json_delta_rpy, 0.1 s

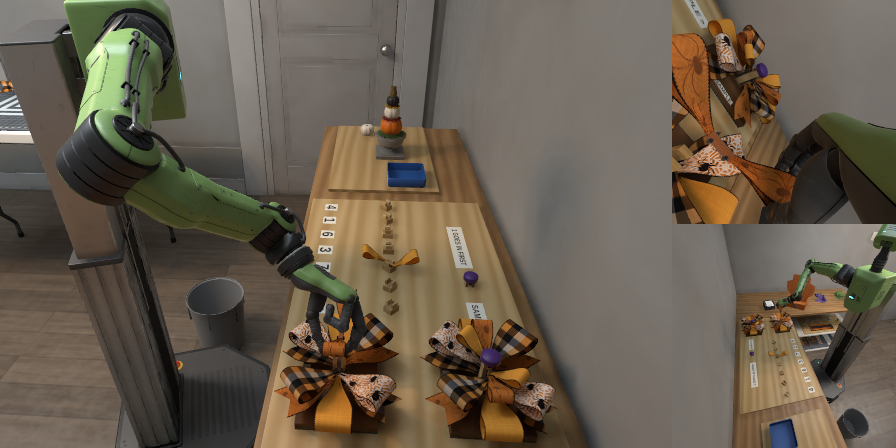R 332 -546 1007, -13 -55 -82, 93 -35 9, 25, tips 15 26 124, 23 67 125, 6 63 125, -10 44 55. Base. Camera 196 -1073 1593, 21 81 -54, 97 -25 0

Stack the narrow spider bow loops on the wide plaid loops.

{"arm": {"position": {"x": 0.4, "y": -1.5, "z": -11.1}, "rotation": {"roll": 2.0, "pitch": -0.1, "yaw": 0.9}, "grip": 0.11}}
